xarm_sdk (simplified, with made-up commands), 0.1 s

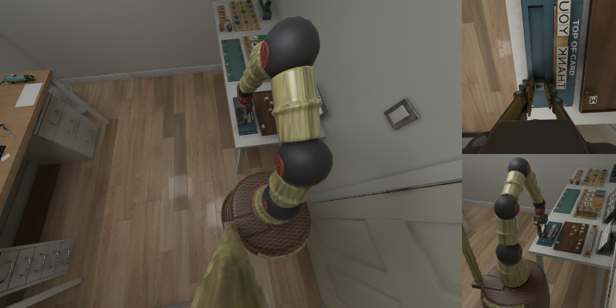R 546 -26 39, 1 0 -100, -12 -99 0, 24. Base. Camera 32 177 869, 36 -9 -93, -25 -97 0
arm.set_servo_cartesian([546.0, -25.7, 39.3, 179.9, -0.5, -6.7])
arm.set_gripper_position(155)
base.move(0.0, 0.0, 0.0)

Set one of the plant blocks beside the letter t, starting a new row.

arm.set_servo_cartesian([546.5, -25.5, 39.3, 180.0, -0.5, -6.7])
arm.set_gripper_position(202)
base.move(0.1, 0.0, 0.0)
